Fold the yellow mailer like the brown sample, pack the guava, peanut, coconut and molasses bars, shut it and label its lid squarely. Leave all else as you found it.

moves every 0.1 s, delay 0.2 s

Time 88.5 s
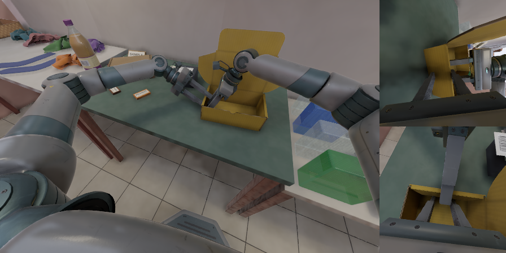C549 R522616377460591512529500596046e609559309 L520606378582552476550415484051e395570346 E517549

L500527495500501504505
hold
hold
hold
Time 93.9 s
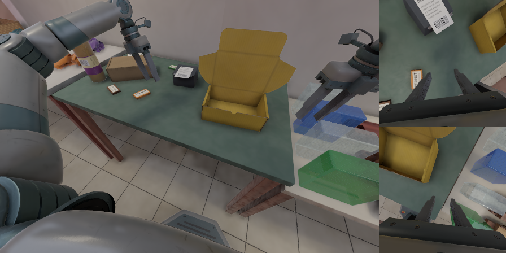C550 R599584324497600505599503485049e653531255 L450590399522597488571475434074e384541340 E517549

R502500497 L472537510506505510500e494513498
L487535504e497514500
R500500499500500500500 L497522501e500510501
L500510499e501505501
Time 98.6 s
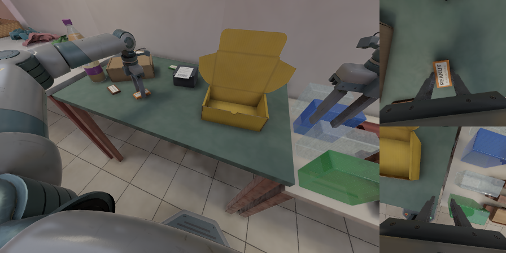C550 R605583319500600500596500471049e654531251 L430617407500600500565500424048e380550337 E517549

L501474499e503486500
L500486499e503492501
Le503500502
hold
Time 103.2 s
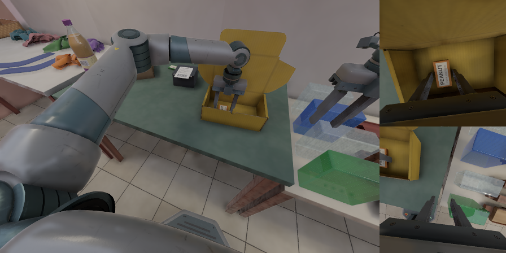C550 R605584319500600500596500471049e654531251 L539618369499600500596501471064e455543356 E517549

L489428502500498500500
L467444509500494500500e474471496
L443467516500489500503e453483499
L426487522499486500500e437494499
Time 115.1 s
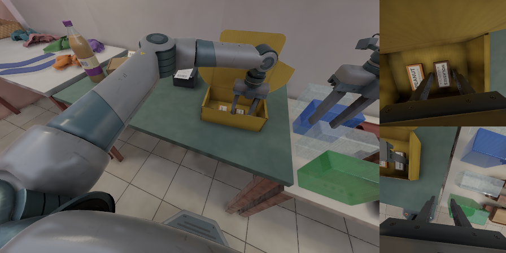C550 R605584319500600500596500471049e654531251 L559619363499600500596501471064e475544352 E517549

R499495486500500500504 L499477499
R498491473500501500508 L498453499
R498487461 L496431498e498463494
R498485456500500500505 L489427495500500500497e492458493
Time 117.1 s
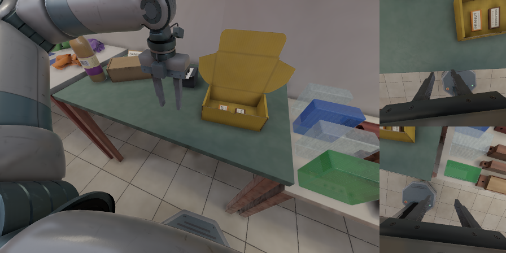C549 R604568269500600500595500469076e661532214 L481583340500600501595500469051e398526344 E517549

L499500498500500500500
hold
L499500499
hold
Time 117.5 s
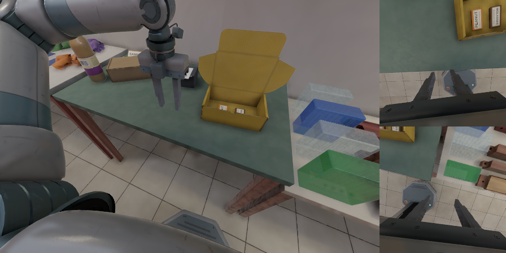C549 R604568269500600500595500469076e661532215 L481583340499600500595501469049e397526343 E517549

hold
hold
hold
R498499499
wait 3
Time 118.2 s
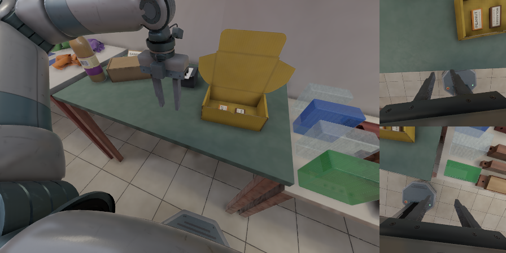C549 R604568269500600500595500469076e661532215 L481583340499600500595501469049e397526343 E517549

hold
B502503502
B504507504
B507512507
B511518511
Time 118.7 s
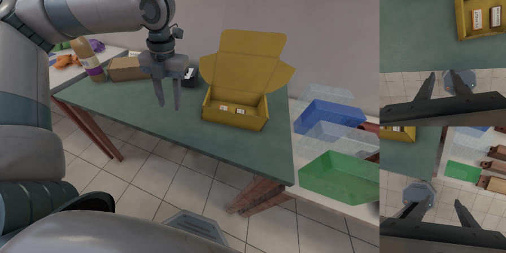C549 R604568269500600500595500470076e661532215 L481583340499600500595501469049e397526344 E517549

B514523515
B517528517
B519532520
B522537523
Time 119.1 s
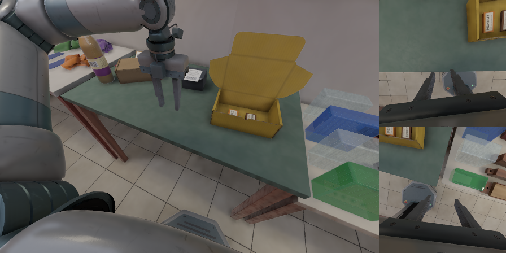C549 R604568269500600500595500469076e661532215 L481583340499600500595501469049e396526344 E517549

B524541525
B526544527
B528548530
B530551532
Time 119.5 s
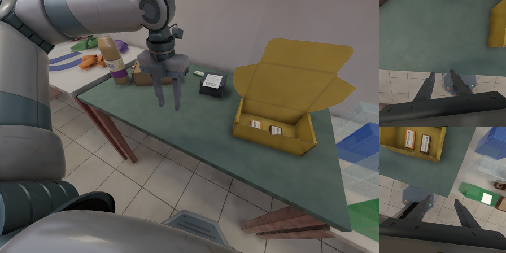C549 R604568269500600500595500469076e661532215 L481583340499600500595501469049e396526344 E517549

B531554534
B532557536
B533559537
B535561537
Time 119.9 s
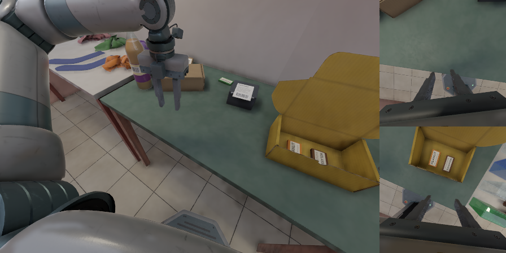C549 R604568269500600500595500469076e663532210 L481583340499600500595501469049e401526342 E517549

B536562538
B536563539
B535563539
B535563539
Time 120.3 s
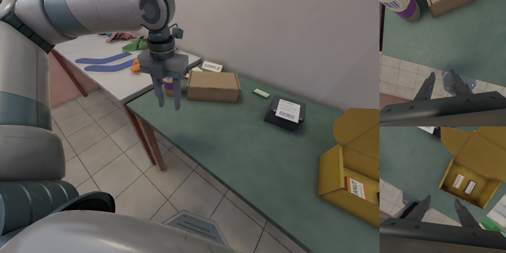C550 R604568269500600500595500470076e663532209 L481583340499600500595501469049e401526342 E517549

B536562538
B535561538
B534559537
B533558536
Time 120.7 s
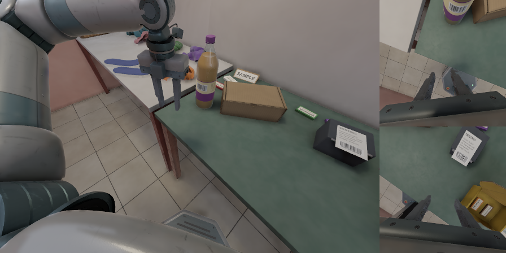C549 R604568269500600500595500469076e664532209 L481583340499600500595501469049e401526342 E517549

B533556535
B531553533
B529550531
R500499498 B527546529
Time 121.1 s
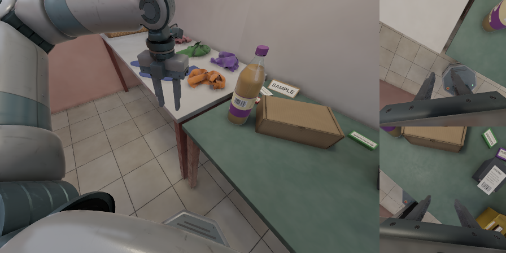C550 R604568269500600500595500469076e663532210 L481583340500600500595500469049e401526342 E517549

B525543527
B522539524
B520535521
B518530519
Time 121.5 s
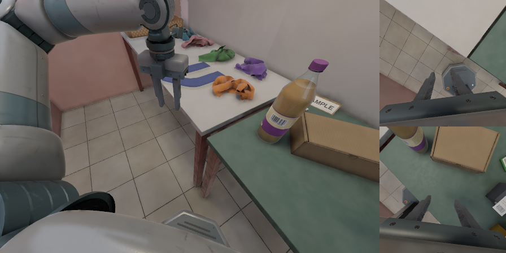C550 R604568269500600500595500469076e663532211 L481583339500600500595500469049e400526342 E517549

B515525516
B512520513
B510515509
B507510506
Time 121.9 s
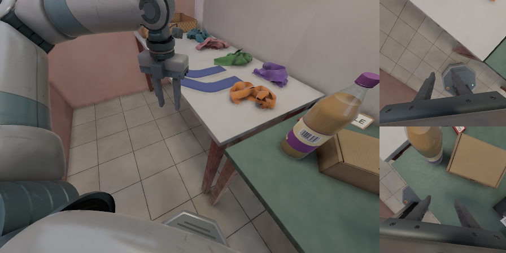C550 R604568269500600500595500469076e662532212 L481583339500600500595500469049e399526342 E517549

B503505503
hold
hold
hold
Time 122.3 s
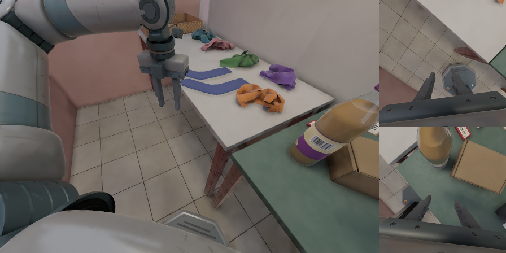C550 R604568269500600500595500469076e661532214 L481583339500600500595500469049e397526343 E517549

hold
hold
hold
hold
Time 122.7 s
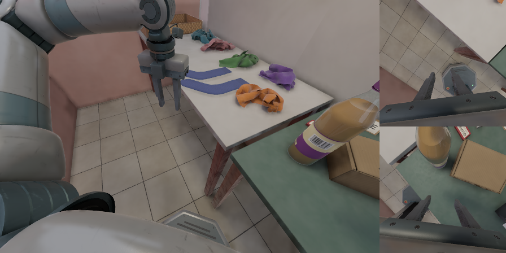C549 R604568269500600500595500469076e661532215 L481583340499600500595501469049e397526343 E517549

hold
E492500
E472499
E442497
E410496
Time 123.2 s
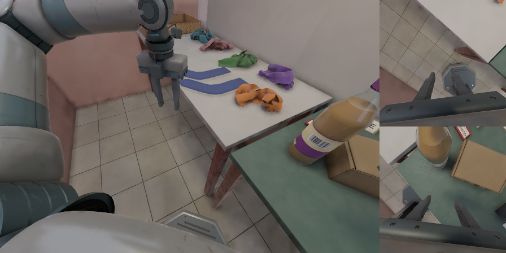C549 R603568271500600500596500471076e661532218 L479583339499600500596501471049e395526342 E516549

E382495
E361494
E349494
E346494
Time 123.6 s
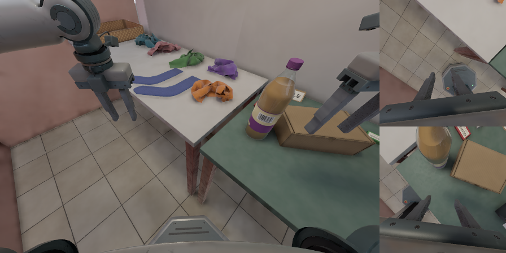C548 R579569308500600500599500511076e653532281 L437583323499600500599501510049e359526293 E493548

E353494
E370494
E395495
E427497
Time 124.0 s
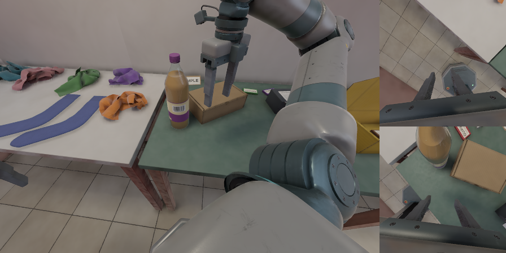C547 R513569341500600500572500569076e588533365 L392584266500600499572501569049e349527194 E456547

hold
hold
hold
hold
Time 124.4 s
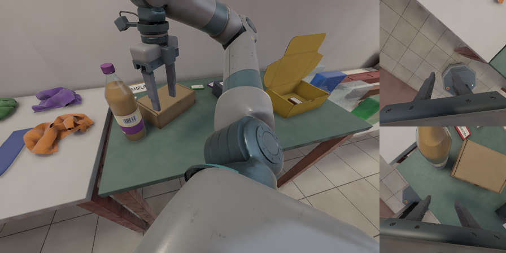C546 R478569340500600500547500588076e541533386 L386584231500600499547501588049e367527149 E438546

hold
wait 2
R505503518500497500500
R510508539500493500500
R514512558500490500500
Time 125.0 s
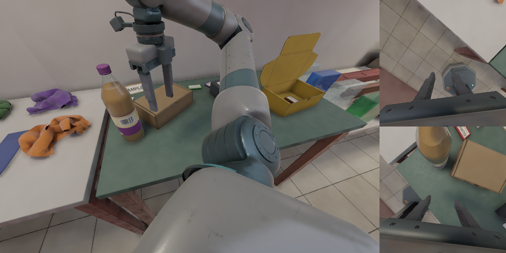C546 R476569339500600500546500589076e540533386 L386584230500600499546501589049e368527148 E437546

R512514567500487500500
R500514570501484500500
R486514569501481500500
R469513564502479501500
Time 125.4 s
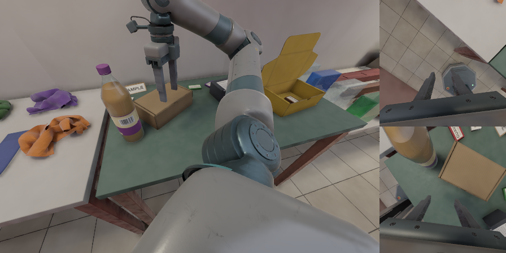C546 R480574360500600499534501594076e551543385 L386584230500600499546501589049e367527148 E437546

R456512558502477501500e470494507
R448512553502476501500e460489508
R444512549502476500500e451489508
R438512539502478501500e444490507
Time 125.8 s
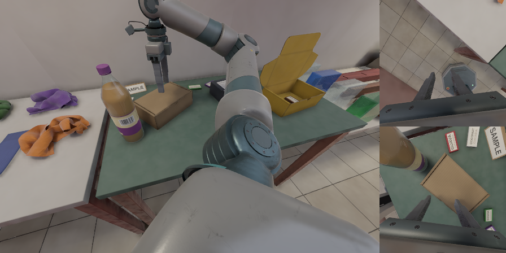C546 R469579384500600498507502600076e548546386 L385584230500600499546501589049e367527148 E437546

R433512527502480501500e439489504
R428511510502483501500
R426511495502486501500
R426512483502489501500
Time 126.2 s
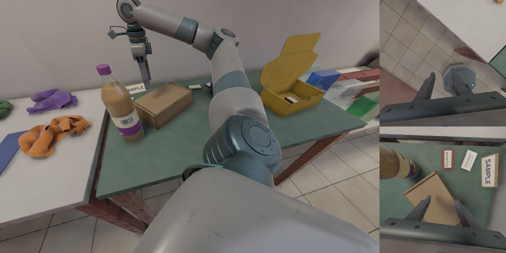C546 R446584397501600498481502598076e530541389 L386584230500600499546501589049e368527148 E437546

R429515477501491501500
R441526478501494501500
R455536482501496501500e460509493
R473540489
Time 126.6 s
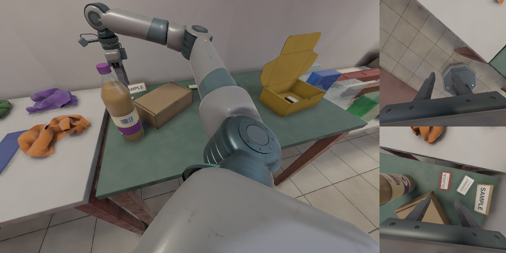C546 R421589393501600499467501595076e506539387 L386584230500600499546501589049e368527148 E437546

R486535493
R494522496
hold
R499501498
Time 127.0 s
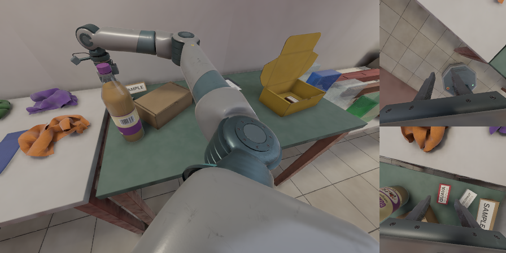C546 R411603389501600500465500594076e496543386 L386584230500600499546501589049e368527148 E437546

R500499499500500501500
R501499499
R501502499500500500497
R501517500500501500500
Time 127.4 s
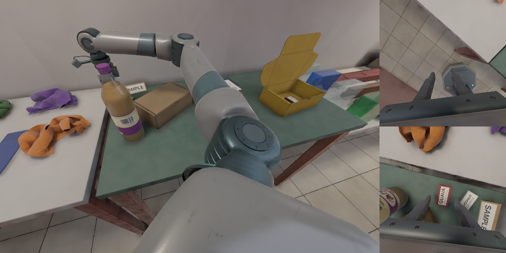C546 R411604389500600500465500594076e495544386 L386584230500600499546501589049e368527148 E437546

R500534501500502500500
R500541501500503500500
R500536501
R500521500
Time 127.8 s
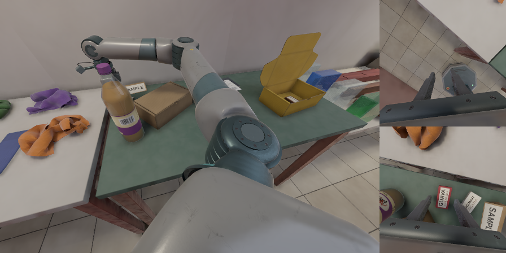C546 R410612389500600500467500594073e496547386 L386584230500600499546501589049e368527148 E437546

R501509499
hold
R501499499500501500497
hold
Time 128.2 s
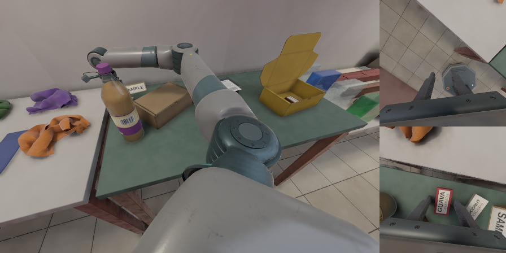C546 R410620389500600500468500595073e496552387 L386584230500600499546501589049e368527148 E437546

R501499500500500500497
hold
R501498499500500500497
hold
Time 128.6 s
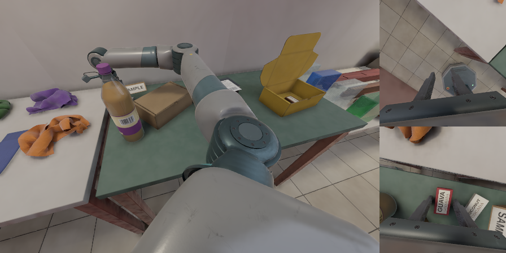C546 R410620390500600500468500595067e496552387 L386584230500600499546501589049e368527148 E437546

R500498499500500500497
R500499499
R500499499500500501497
hold
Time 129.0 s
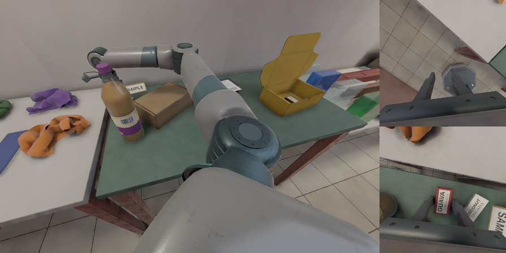C546 R410620390500600500468501595061e496552387 L386584230500600499546501589049e368527148 E437546

R501499499501500500497
hold
R501499499500500500497
hold
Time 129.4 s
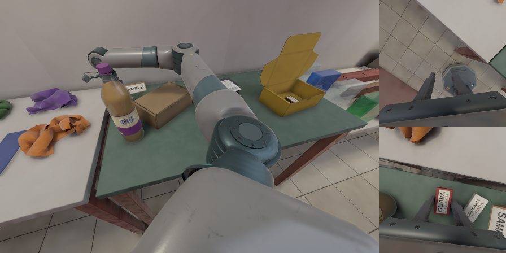C546 R410620389500600500468500595055e496552387 L386584230500600499546501589049e368527148 E437546

R501499500500500500497
hold
R501499499500500500497
hold
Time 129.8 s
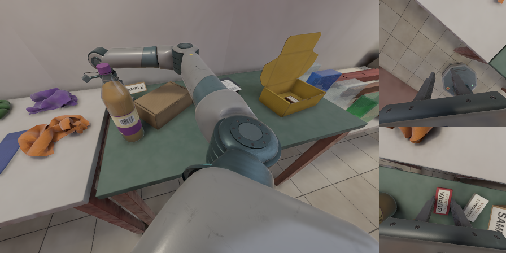C546 R410620390500600500468500595049e496552387 L386584230500600499546501589049e368527148 E437546

R501497499500500500497
R500491499e498495499
R500483499e498491499
R500472499e496485498
R501467499e497487498
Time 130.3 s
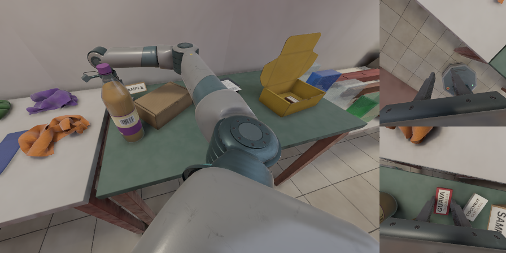C546 R410619389500600500468500595048e496552387 L386585230500600499546501589049e368527148 E437546

R500473499e497491498
Re496494498
R501496499
hold
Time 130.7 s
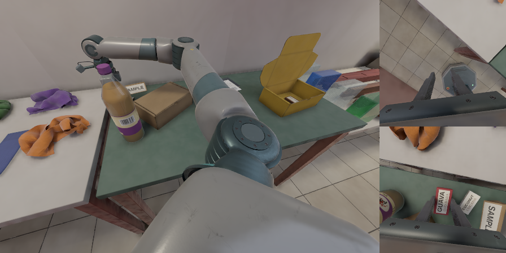C546 R410609390500600500468500595048e496547386 L386584230500600499546501589049e368527148 E437546

hold
R503473500
R508449502500501500500
R526441507500504500500
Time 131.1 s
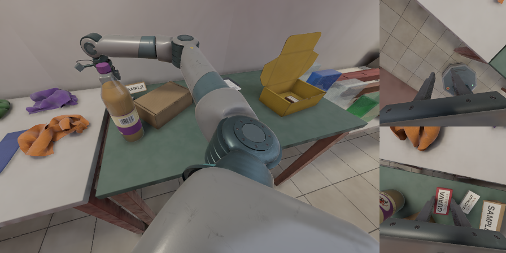C546 R410608390500600500468500595048e496545386 L386584230500600499546501589049e368527148 E437546

R547452514500507500500
R565470520500510500500
R574484523500511500500e565501508
R578493520500513500500
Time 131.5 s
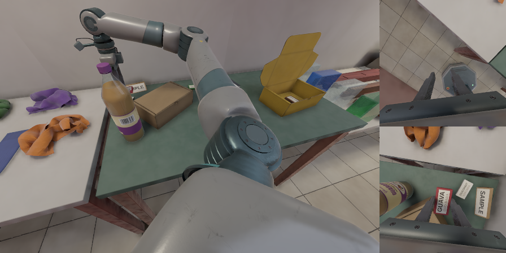C546 R422589393500600500474500597048e503540387 L386584230500600499546500589049e368527148 E437546

R580496515500514499500
R581497507500515499500
R581497500499517499500
R581497492499518499500
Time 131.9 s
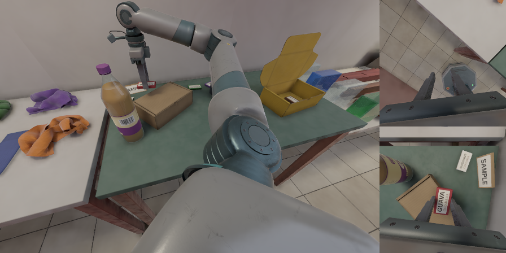C546 R450587400499600500490499600048e528542389 L386584230500600499546501589049e368527148 E437546

R581498487499519499500
R580499484500519499500
R578499483500519499500
R564499485500515499500
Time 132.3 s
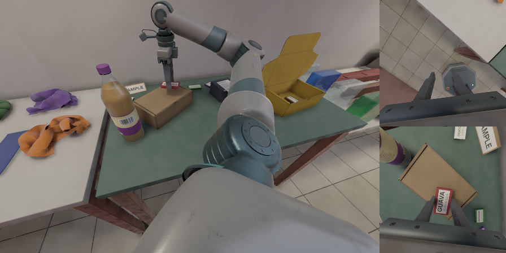C546 R479587398499600500513500599048e554549385 L386584230500600499546501589049e368527148 E437546

R549499488499512499500
R538499491499509499500e530504483 Le500499501
R535499492499508499500e529500483
R542499490500510499500e536496476 Le500499501
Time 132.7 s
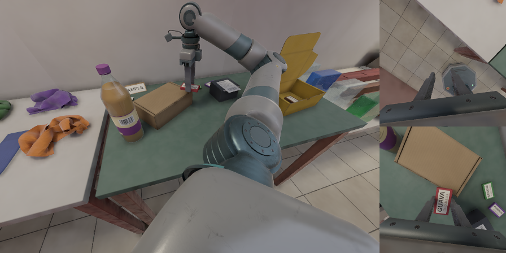C546 R501587393499600500531500595048e574557376 L385584230500600499546501589049e367527148 E437546

R557499487500514500500e551491462 Le500500502
R572499484500517500500e565481444
R580497483500519500500e569468430
R581497483500519500500e563453420
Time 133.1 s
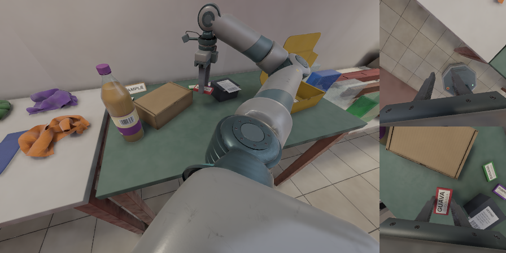C546 R519588389500600500545500589048e589556367 L386584230500600499546501589049e368527148 E437546

R580498485500519499500e553443414
R579498488500518499500e540447417
R580498493500517500500
R581499500500516500500
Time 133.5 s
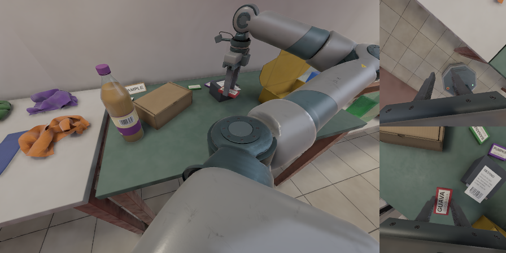C546 R548588384500600500565500576048e612541338 L385584230500600499546501589049e367527148 E437546

R581500507500515500500
R580501514500514499500
R579502520500512499500
R578503524500511499500e503508495
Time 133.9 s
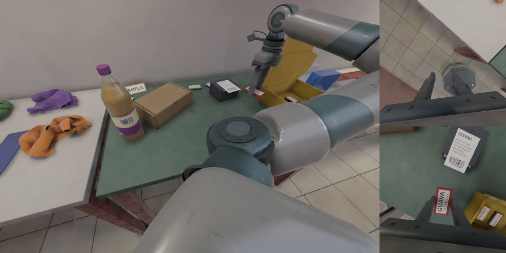C546 R577587385499600500579501561048e621534315 L385584230500600499546501589049e367527148 E437546

R577503526501510499500
R577503527501510499500
R576503528501509499500
R571512526500509498500
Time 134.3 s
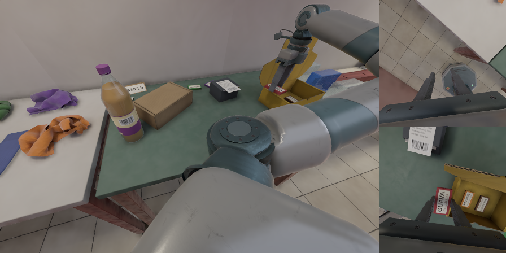C546 R602588392499600500586501551048e623536311 L385584230500600499546501589049e367527148 E437546

R559530521500508498500
R541547515
R522556508501502499500
R507554504
